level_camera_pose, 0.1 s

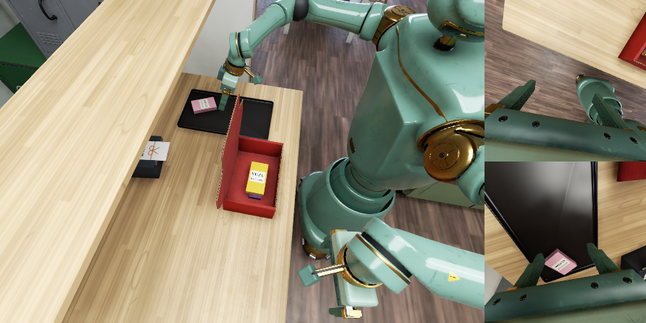R -39 649 669, -26 96 -10, -19 -15 -97, 82. L 198 539 71, 0 100 0, 3 0 100, 110. Base. Camera 731, 3 85 53, 100 -4 0
R490662417474596490481485403082 L549635268500600500503500600110 B500500500

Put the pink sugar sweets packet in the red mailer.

R483664419470595490497489401082
